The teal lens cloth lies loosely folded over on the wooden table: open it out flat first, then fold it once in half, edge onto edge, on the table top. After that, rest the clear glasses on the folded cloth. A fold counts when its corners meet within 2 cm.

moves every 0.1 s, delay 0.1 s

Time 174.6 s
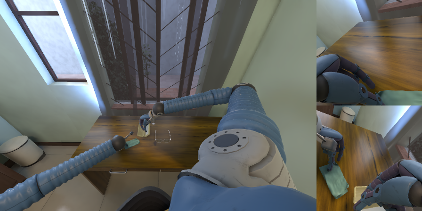C536 R477653386491598482419503559000t516531644i515556642m506534582r491532570e619568377 L433684378518594529582502443024t516487644i515431643m506466579r491469571e362614256

L501500499
L500500499
L501500499t498497500i500504500
Lt498493500i500506500
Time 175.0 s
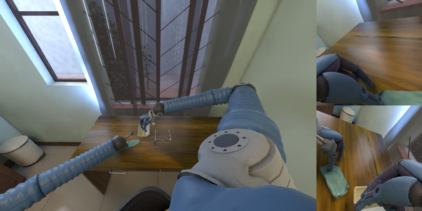C536 R477653386491598482419503559000t516531644i515556642m506534582r491532570e619568377 L433685378517594530583503444024t517487644i515431643m506466579r491469571e363615257

L502500498t498490500i500506499
L503500497t498495500i500506499
Lt498495500i500504500
L502500497t498495500
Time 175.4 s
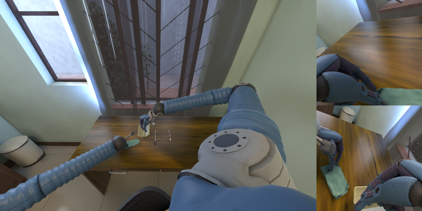C536 R477653386491598482419503559000t516531644i515556642m506534582r491532570e619568377 L434685378517594530583503444015t517482645i515438642m507465579r491469571e363615257

L503500497t498493500i501505498m500501501r500500499
L503500497t498487500i501511496m500501497r500500496
Lt499482500i502516494m500500496
L501500498t499483500m500500496r500500496
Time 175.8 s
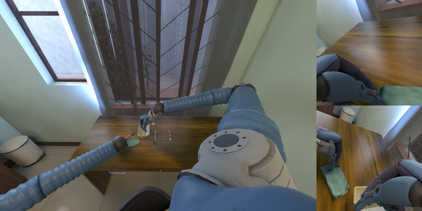C536 R477653386491598482419503559000t516531644i515556642m506534582r491532570e619568377 L435685377517594530583503444004t517475645i516446640m506464578r491468568e363615257

Lt499490499i501506499m500500496r500499496
Lt498496499i500500501m500500496
Lt498499499i499499502r500499497
Lm500500496r500499497
Lt498500500
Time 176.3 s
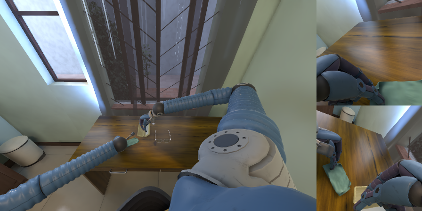C536 R477653386491598482419503559000t516531644i515556642m506534582r491532570e619568377 L435685377517594530583503444000t517467644i516452639m506463574r491467563e363616257

Li500500501m501501497r500499499
L500495498t498501500i500499501m501502500r500500502
L500491496m500502501r500501503
L499487494t498501500m500502502r500501504
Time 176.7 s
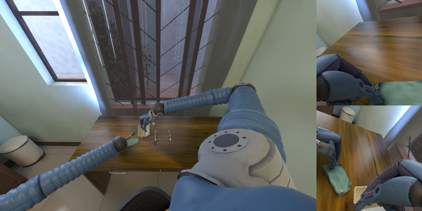C536 R477653386491598482419503559000t516531644i515556642m506534582r491532570e619568377 L435684377517594530583503444000t517467644i516451641m507463573r491466562e363615257

L497486492t498503500i499495502m500500504r500501507
L494485490t498506500i499492501m500500503r500501506
L492488490t498508500i499491501m500500503e492493496
L495492494t498506500m500500503
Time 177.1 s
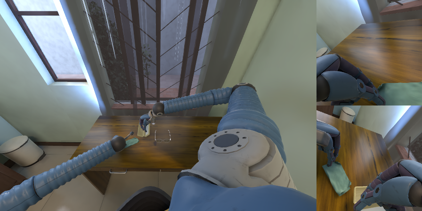C536 R477653386491598482419503559000t516531644i515556642m506534582r491532570e619568377 L434680374517594530583504444000t517470644i515446642m506464575r491468569e360614254

Lr500500501
Lm500500503
L500499501500501500500
L499499507499503499500
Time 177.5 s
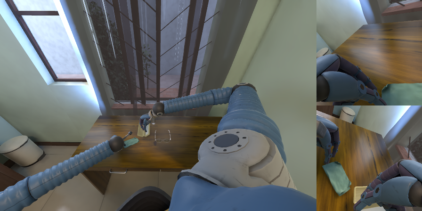C536 R477653386491598482419503559000t516531644i515556642m506534582r491532570e620568377 L433678373517594530583504444008t516476645i515441642m506465577r491468571e359612254

L499500513498506497500
L499501515498507497500
L500503512498506497500
L501506506t499501499m500500503
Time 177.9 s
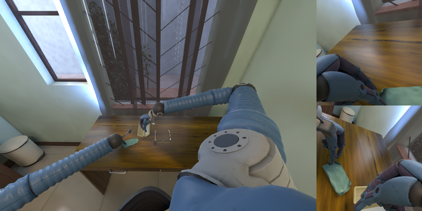C536 R477653386491598482419503559000t516531644i515556642m506534582r491532570e620568377 L433679378521594526578500438008t516476645i515441642m506465577r491468571e359611255

L502509500e505504504
L503510496e505505502
L502507496e504505501
L501503498t498502500
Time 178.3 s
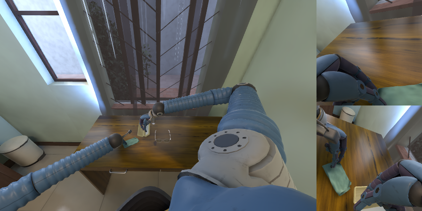C536 R477653386491598482419503559000t516531644i515556642m506534582r491532570e620568377 L434683379523594525577498436007t516475644i515440642m506465578r491468571e360612256

hold
hold
Lm500500502
L500499498
L500500499499501499500
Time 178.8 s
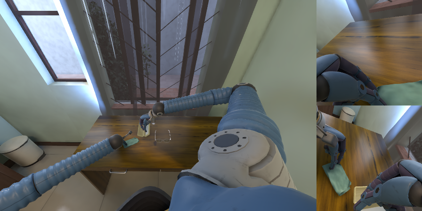C536 R477653386491598482419503559000t516531644i515556642m506534582r491532570e620568377 L434684379523594525577498436009t516477644i515440642m506465578r491468571e361612256

L500502500498501498500
L500501500499501498500
L501502499
hold
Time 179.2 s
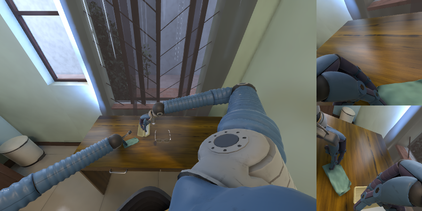C536 R477653386491598482419503559000t516531644i515556642m506534582r491532570e620568377 L434685379526594523576495435009t516477644i515441642m506465578r491468571e361612256

L500501498
L500501496t498500500
L499501493
L497501489
L496502487t497500500i500499501
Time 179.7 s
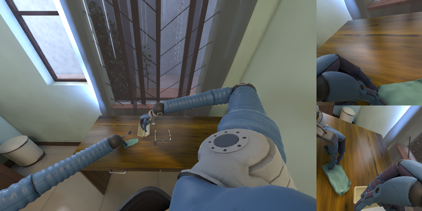C536 R477653386491598482419503559000t516531644i515556642m506534582r491532570e619568377 L434685378526594523576495435008t516477644i515441642m506465578r491468571e360613255

L495503486
L495504486
L495504486i499498501m501500502
L496504487t496500500
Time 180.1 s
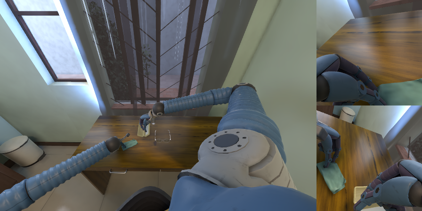C536 R477653386491598482419503559000t516531644i515556642m506534582r491532570e619568377 L432685374526594524576495435008t516476645i516442642m506465578r491468571e358613251

L496505489i498497501
L497505491
Lt495500499m500500502
hold
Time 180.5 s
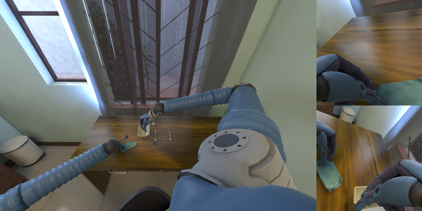C536 R477653386491598482419503559000t516531644i515556642m506534582r491532570e619568377 L430685370526594524576496435007t516476645i515442642m506466579r491468571e356614248

Li498496501
Li498496502
L500497499500500500500t495501499
L499495498499499500500i499495502
L499492497
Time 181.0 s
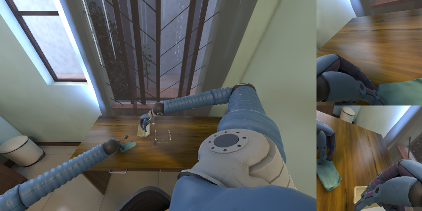C536 R477653386491598482419503559000t516531644i515556642m506534582r491532570e619568377 L430684370526594524576495435008t515475644i514439643m506466579r491468571e356614247

L498488495t499502500i500499500
L494484492t500501500i500503499
L489483488i501503499e489489492
L487484486i501503499e488488490
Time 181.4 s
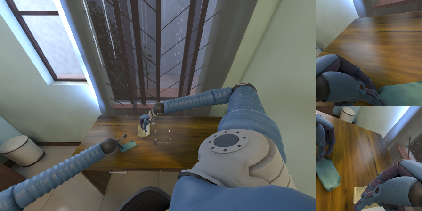C536 R477653386491598482419503559000t516531644i515556642m506534582r491532570e620568377 L429680367526594523576495435009t515476644i514438643m506466579r491468571e354612246

L488487488
L492490491
L496494495
Lt500501500m500500502
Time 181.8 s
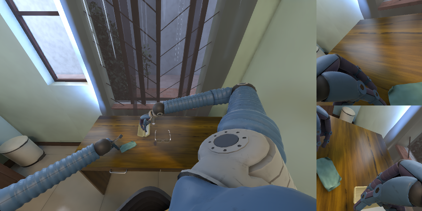C536 R477653386491598482419503559000t516531644i515556642m506534582r491532570e620568377 L425676363526594523576495435008t516476644i515440642m506466579r491468571e349609241

Lt500501499
hold
Rt499496499i500501500 Lm500500502
Rt499489501i500511502m500501507
Rt499476501i501527503m498511533
Rt498453497i505541501m498540555 Lm500500502
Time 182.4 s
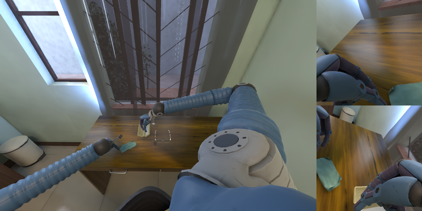C536 R477653386491598482419503559001t517530644i515558643m506534583r491532570e620568377 L424675363526594523576495435007t517474644i515440642m506466580r491468571e349608241

Rt499456495i506536500m498567552
Rt500467494i507529497m499555528
Rm503538506
Rt500492497i503508498m502518499
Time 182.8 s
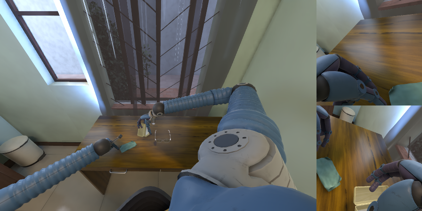C536 R477653386491598482419503559102t515481641i521603644m504594644r491532570e620568377 L424675363526594523576495435006t517474644i515440642m506466580r491468571e349608241

Rm502511499
hold
R501499498500501500500t500511503i500498500m500498499 L500497498
R504499498500503499500t500521503i500494500m500494499 L498492498m500500502
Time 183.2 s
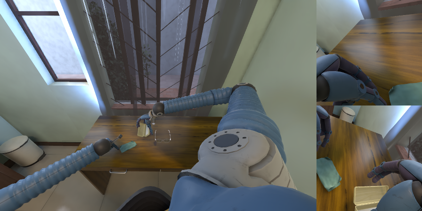C536 R477653386491598482419503559116t515473638i524611642m506611643r491532570e620568377 L424675363526594523576495435006t517474644i515440642m506466580r491468571e349608241

R507500498501505499500t500523504i500491500m500491500 L495486498
R510501497501508499500t500512501i500490500m500489500 L493480497t499503498e494489500
R514503496501511498500t500507501i500489500m500489500 L492476496e492486499
R518505496501514497500t500501500i500489500m500489500 L489472495e491484497
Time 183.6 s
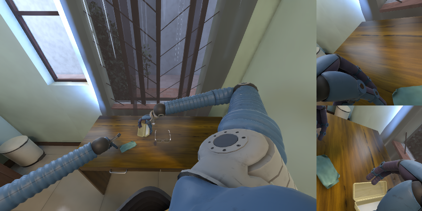C536 R480654386491598483424504565090t515496643i524602642m506602642r491532570e621567376 L422671363526594523576495435006t517474644i515440642m506466581r491468571e347606240

R520505496502516496500t500502500i500489500m500489500 L486471494500501500500e489482494
R521505496502516496500i500489500m500489500 L483475493500504501500
R521505495502516496500t500502500i500489500m500489500 L483481493499507501500
R521505495502517497500t500499497i500489500m500489500 L483486494499510501500
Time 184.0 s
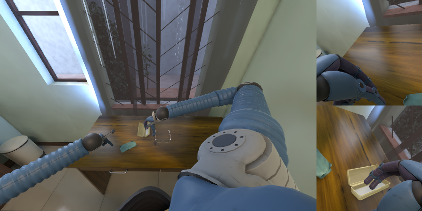C536 R488657385492599487440506580076t515497645i524588642m506587642r491532570e624565374 L417660361526594522575495433004t517471644i515440642m506466581r491468571e342598237

R520505495501517497500t500504498i500489500m500489500 L485490495499512502500
R521506496501516496500t500505500i500489500m500489500 L484492495498512502500
R520505496502516496500t500509501i500489500m500489500 L483494494498512502500
R520506495502516496500t500510501i500489500m500489500 L482494494499512502500t498506499e491482490
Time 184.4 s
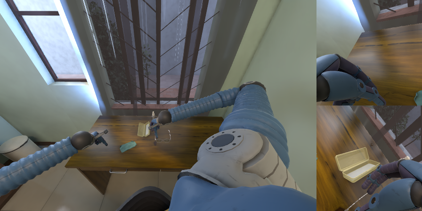C536 R497660384494599491462507592059t515499643i524574642m506574642r491532570e626564373 L410656359526595516563496422004t517471644i515440642m506466581r491468571e338591232

R520506495501516496500t499511501i500489500m500489500 L483495494499512502500
R520505496501516496500t499510501i500495500m500495500 L484495495499511502500
R518504496501514497500t500511501i500496500m500496500 L486496494499509502500
R515504496501512497500t500507500i500499500m500499500 L489496495499508501500
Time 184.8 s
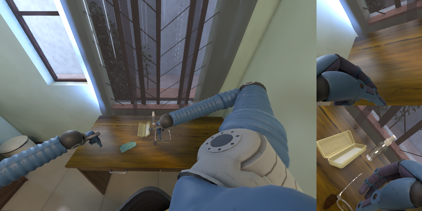C536 R506663383497600493486506599033t515513644i524561642m506561642r491532570e627565372 L403654357526596510549496413005t517473644i515440642m506466581r491468571e334584227

R512502497501509497500t500503500i500496499m500496499r500500499 L491497496499506501500
R508501498501506498500i500499500m501500500r500499500 L493498497500505501500
R504500498501504499500t500503500r500500501 L495498498500503500500
R501499498i499500500m501500500r500500501
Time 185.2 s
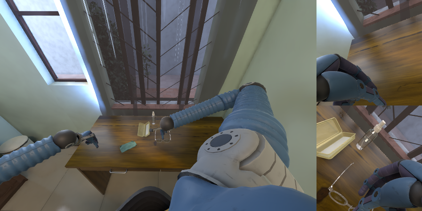C536 R512665382500600495500505600024t515519645i524558642m506558642r491531570e627565372 L399654355524597506540496408005t517473644i515440642m506466581r491468571e332581224

Rt500509500i499497498m500496498r500501498
Rt500501500i500501500m499500500r500500499
Rt500501500
R501500500t500498500m500503501r500500501
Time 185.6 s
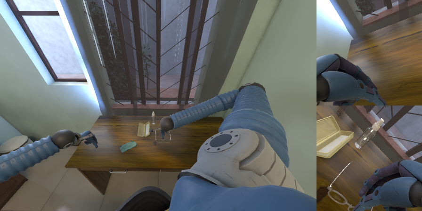C536 R512665382500600495502505600016t515525645i523557641m507557641r491532569e626566372 L398654355525597506539495408005t517473644i515440642m506466581r491468571e332581224

R501507501500499500500r500500501 L500498498
R501514503500498500500
R502517503500498500500
R502517502
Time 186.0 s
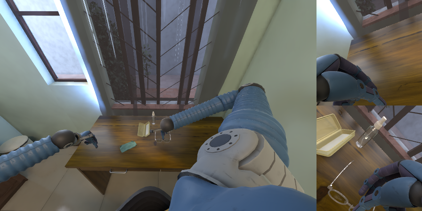C536 R512669383500600495500505600021t515524645i523559642m506560642r491532570e626567373 L398654355525597506539495408005t517473644i515440642m506466581r491468571e332581224

R501516501500499500500
R500514499
R500513499
R500510499
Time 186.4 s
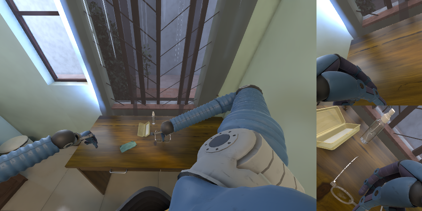C536 R513676384500600495499505600021t515524645i523559642m507560642r491532571e625570373 L398654355525597506539495408005t517473644i515440642m506466581r491468571e332581224

R500505499
L500498499
hold
hold
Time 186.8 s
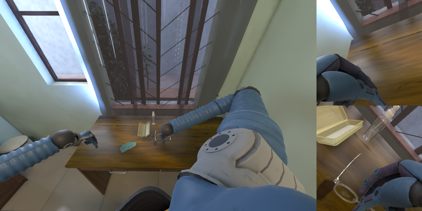C536 R513680384500600495499505600021t515524645i523559642m507560642r491532571e624571373 L398653355525597506539495408005t517473644i515440642m506466581r491468571e332581224

Rt500502500i500498500m500498500
Rt500504500i500495500m500495500
Rt500504500 Lt499504498
Rt500504500i500495500m500495500
Rt500504499i500495500m500495500
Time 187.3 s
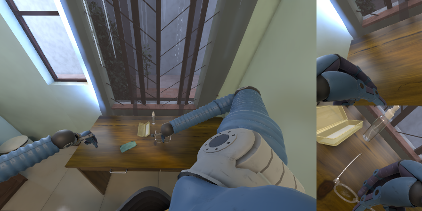C536 R513680384500600495499505600013t515527645i524555642m507555642r491532571e624571373 L398653355525597506539495408004t517472644i515440642m506466581r491468571e332581224

Ri500495500m500495500
Rt500504499i500495500m500495500
Rt500505500i500495500m500495500
Rt500501500i500499500m500499500
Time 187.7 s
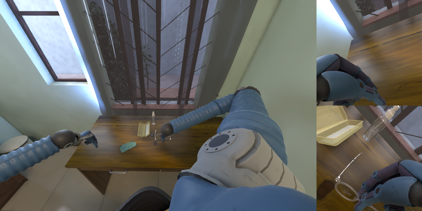C536 R513680384500600495499505600003t515532644i524550643m507550642r491532571e624571373 L398653355525597506539495408003t517471644i515440642m506466581r491468571e332581224

Rt500506500i499497498m500498498r500500499
Rt501512499i498496497m499496497r500500496
Rt501516499i498494497m499494497
Rt501514499r500500496
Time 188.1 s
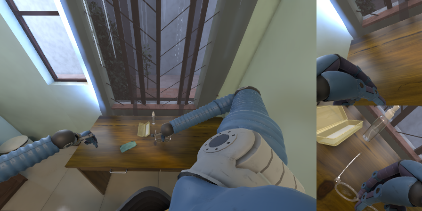C536 R513680384500600495499505600001t515533644i523549642m506549642r491532568e624571373 L398653355525597506539495408003t517471644i515440642m506466581r491468571e332581224

Rt501514499i499493497r500501496
Rm500493497
Rr500501497 Lt498506499
Rr500501497
